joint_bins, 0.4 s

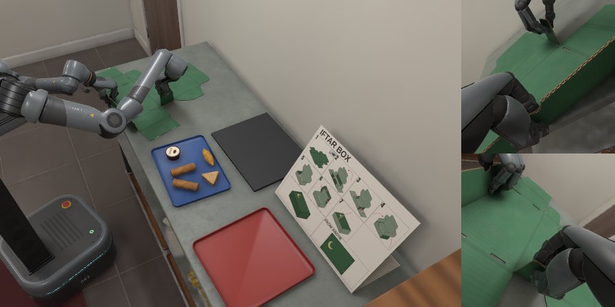R joints 43 38 -22 76 81 -87 -59, 631 -211 56, -1 -1 -100, 12 99 -1, 0, tips 18 43 120, 24 58 123, 6 59 122, -14 58 121. L joints 22 16 -57 114 -3 -88 54, 468 -48 26, 1 0 -100, -98 20 -1, 0, tips 17 -33 122, 23 -47 124, 6 -45 123, -13 -48 121. Torso joints 635. Base. Camera -158 -1345 1128, 50 47 -73, 69 -73 0

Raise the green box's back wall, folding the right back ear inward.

128 128 128 128 128 128 128 0 129 132 127 128 124 127 128 125 128 128 128 128 128 128 128 128 128 128 128 0 128 128 128 128 128 128 128 129 127 128 128 128 128 128 128 128
